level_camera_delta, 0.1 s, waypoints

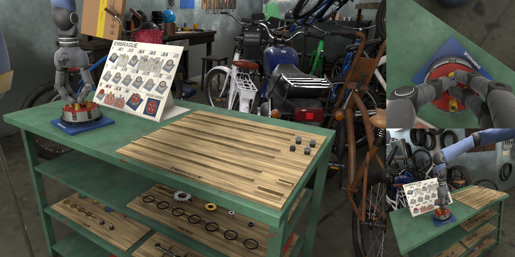R -405 293 1022, -1 100 1, -100 -1 8, 0, tips 0 -12 176, 15 14 177, -15 8 176. Base. Camera 403, 0 37 93, 100 0 0

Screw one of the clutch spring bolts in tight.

R499504495499572500499t500503498i500500500m500500500 B500500501
